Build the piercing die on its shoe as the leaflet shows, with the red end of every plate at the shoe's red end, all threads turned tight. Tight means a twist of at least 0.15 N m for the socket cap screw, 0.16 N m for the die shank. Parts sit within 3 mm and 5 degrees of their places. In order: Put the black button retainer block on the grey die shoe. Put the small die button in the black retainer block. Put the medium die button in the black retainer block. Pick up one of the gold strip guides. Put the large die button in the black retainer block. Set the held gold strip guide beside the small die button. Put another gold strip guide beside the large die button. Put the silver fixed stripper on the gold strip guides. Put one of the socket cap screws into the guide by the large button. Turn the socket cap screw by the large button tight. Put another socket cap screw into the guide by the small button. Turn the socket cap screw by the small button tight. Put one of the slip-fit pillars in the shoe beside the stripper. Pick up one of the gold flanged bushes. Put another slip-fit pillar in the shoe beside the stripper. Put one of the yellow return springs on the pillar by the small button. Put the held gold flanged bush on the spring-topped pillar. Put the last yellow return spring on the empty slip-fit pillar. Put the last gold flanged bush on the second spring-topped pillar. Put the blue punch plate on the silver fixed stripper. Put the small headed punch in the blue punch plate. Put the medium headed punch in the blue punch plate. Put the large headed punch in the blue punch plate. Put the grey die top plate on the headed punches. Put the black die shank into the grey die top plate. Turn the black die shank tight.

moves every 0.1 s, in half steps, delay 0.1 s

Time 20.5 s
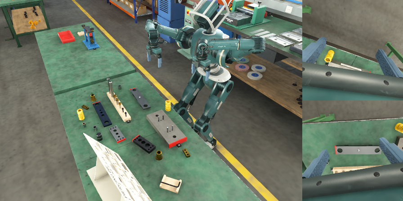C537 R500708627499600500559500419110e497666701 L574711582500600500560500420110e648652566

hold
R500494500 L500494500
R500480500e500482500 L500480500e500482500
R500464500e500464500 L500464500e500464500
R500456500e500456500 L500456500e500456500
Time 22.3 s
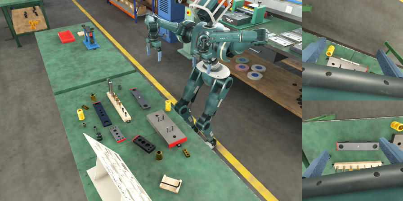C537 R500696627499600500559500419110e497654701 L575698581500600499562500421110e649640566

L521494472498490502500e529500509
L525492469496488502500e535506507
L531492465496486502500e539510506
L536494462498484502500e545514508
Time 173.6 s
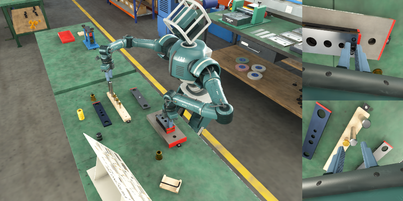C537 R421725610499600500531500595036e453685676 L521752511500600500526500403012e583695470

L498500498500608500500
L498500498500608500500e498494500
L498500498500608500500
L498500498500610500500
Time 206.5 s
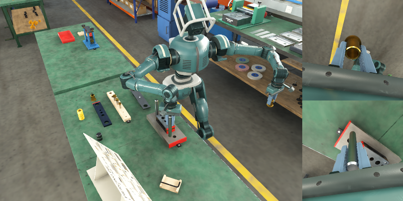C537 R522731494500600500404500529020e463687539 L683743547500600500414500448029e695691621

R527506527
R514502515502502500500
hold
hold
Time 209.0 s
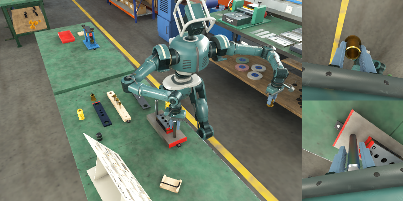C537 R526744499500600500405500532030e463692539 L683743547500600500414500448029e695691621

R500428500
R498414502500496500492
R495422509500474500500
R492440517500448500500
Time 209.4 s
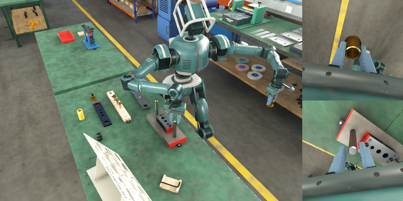C537 R526730499500600500405500531026e464688539 L683743547500600500414500448029e695691621

R488464523500424500500e489484509
R487486527500410500500e481492514
R485502530500406500500e481496516
R485514530500404500500
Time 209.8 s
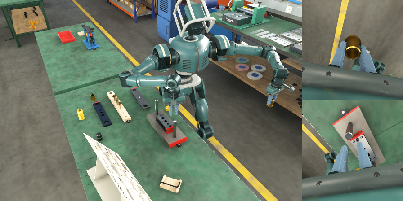C537 R524721504500600499402500479022e461684541 L683743547500600500414500448029e695691621

R487538527500412500500
R488564523500422500500
R494582517500446500500
R497586508500470500500
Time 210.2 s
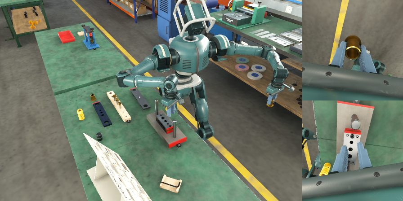C537 R521730510500600500437500422022e456687545 L683743547500600500414500448029e695691621

R498574504500486500500
R498556502
R500528500
R500510500
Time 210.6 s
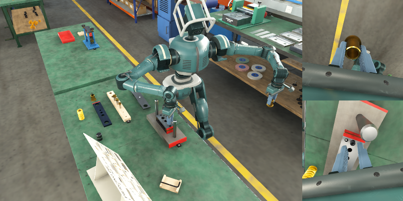C537 R521746511500600500449500414022e455692547 L683743547500600500414500448029e695691621

hold
hold
hold
R500506500
R498516500
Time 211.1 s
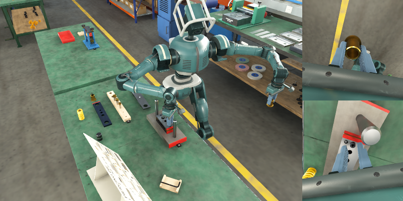C537 R521747511500600500449500414022e455693547 L683743547500600500414500448029e695691621

R498522500502500500500
R498520500502500500478
R500512500
hold
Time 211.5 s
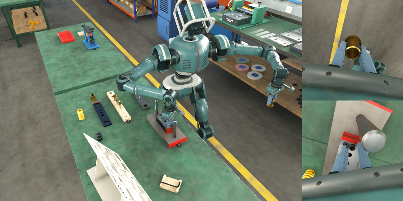C537 R520751511500600501449500414017e455694547 L683743547500600500414500448029e695691621

hold
R500500498500504500500
R500500498500528500500
R500500498500548500500
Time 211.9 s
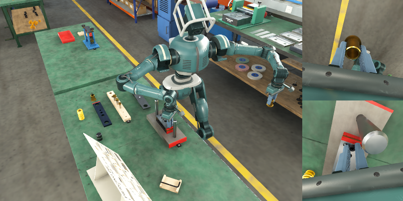C537 R520752511500600501448501414012e455694547 L683743547500600500414500448029e695691621

R500500498500536500500
hold
hold
R498500498498528500500
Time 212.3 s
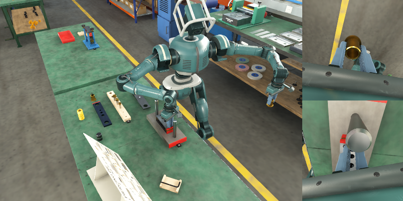C537 R520752511500600501430501429012e455694547 L683743547500600500414500448029e695691621

R498500498500550500500
R498500498500536500500
Re498490500
hold
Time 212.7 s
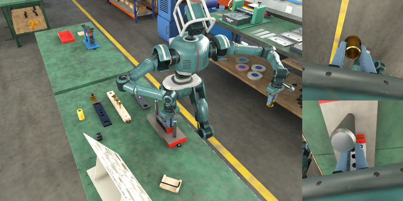C537 R521752511501600501415501447012e455695547 L683743547500600500414500448029e695691621

hold
R498500498500518502500
R498500498500532502500
R498500498500524500500
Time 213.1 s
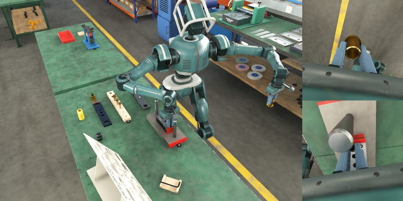C537 R521752511500600501410501455012e455694547 L683743547500600500414500448029e695691621

hold
hold
R498500500500510502500
R498500500500518502500
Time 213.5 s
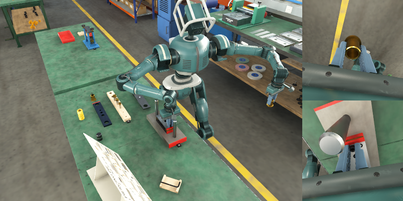C537 R521752511501600501408501462012e455694547 L683743547500600500414500448029e695691621

R498500500500514500500
hold
hold
R498500498500510500500
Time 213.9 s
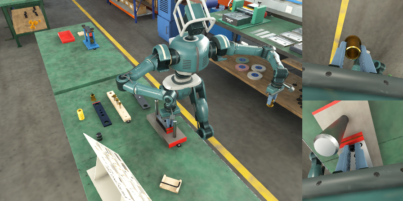C537 R521752511501600501405501470012e455694547 L683743547500600500414500448029e695691621

R498500498500518500500
R498500498498514500500
hold
R498500500500502502500
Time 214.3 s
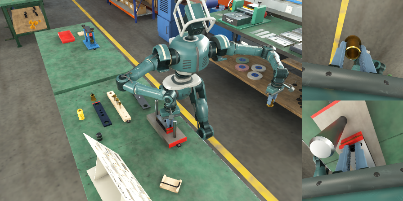C537 R521752511501600500402501478012e454694547 L683743547500600500414500448029e695691621

hold
hold
R498500500500518500500
R498500500500532500500
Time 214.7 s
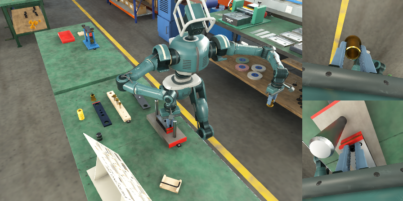C537 R521752511501600500402501479012e455694547 L683743547500600500414500448029e695691621

R498500498500524500500
hold
hold
R498500500500502502511
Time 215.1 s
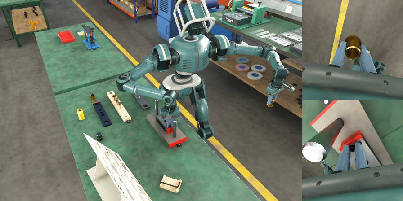C537 R521752511501600500400501493012e454694547 L683743547500600500414500448029e695691621

hold
hold
hold
R500496500
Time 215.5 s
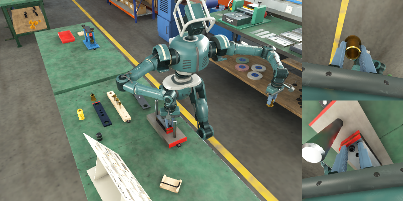C537 R520752511500600500400500494023e455694547 L683743547500600500414500448029e695691621

R500478500
R494458503500500498530
R471448509
R441450518500500500500
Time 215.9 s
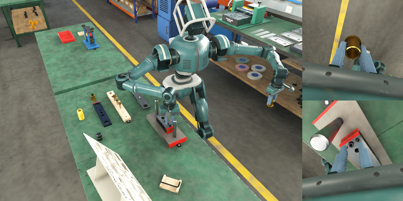C537 R519745511501600500400501494029e454693547 L683744547500600500414500448029e695691621

R408466529500502502500
R387484535500504500500
R375496538
R375498538500502500500
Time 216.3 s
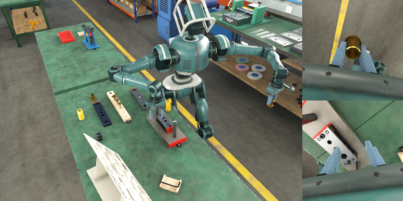C537 R497739518501600500400501496053e442688563 L683743547500600500414500448029e695691621

R375500538500504502500
R373500539e471480611
R373500539500502500500e482486606
R375498538500504500500
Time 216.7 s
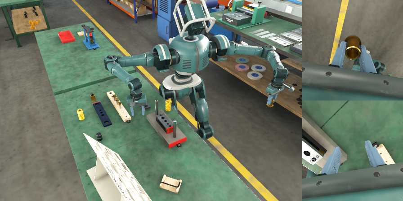C537 R470739527500600500400500498053e432683589 L683743547500600500414500448029e695691621

R373500539
R375500538500502502500
R375500538500502502500
R375498538500504500500e506496544
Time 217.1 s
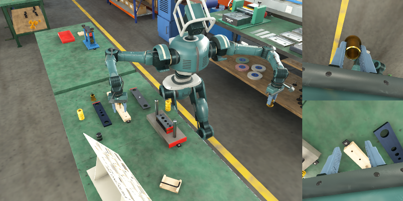C537 R442739535500600500400500501053e432679608 L683743547500600500414500448029e695691621

R373498537e506500538
R375498536500502502500e504500524
R373500539500502502500e501502510
R375500538500502502500e500504500
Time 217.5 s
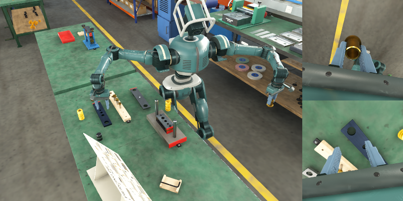C537 R410738545501600500400501503053e433679616 L683743547500600500414500448029e695691621

R375500536500504502500e499504488
R377502536e495506470
R385510532500502502500e494512458
R398522528
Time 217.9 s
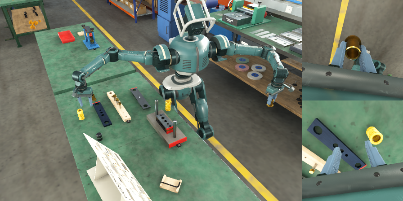C537 R383739554501600500400501506053e432681610 L683743547500600500414500448029e695691621

R431532517
R465536508
R486524499500500502500
hold
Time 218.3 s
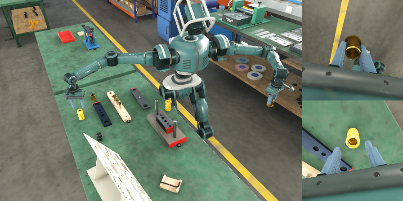C537 R373746557500600500400500506053e431683603 L683743547500600500414500448029e695691621

hold
hold
R502514500
R504528502
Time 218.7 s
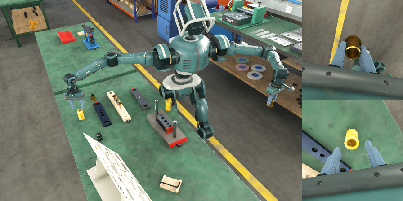C537 R373747557500600500400500506053e431684603 L683743547500600500414500448029e695691621

R504536502
R502536500
R502534500498500500500
R500528500498500500460
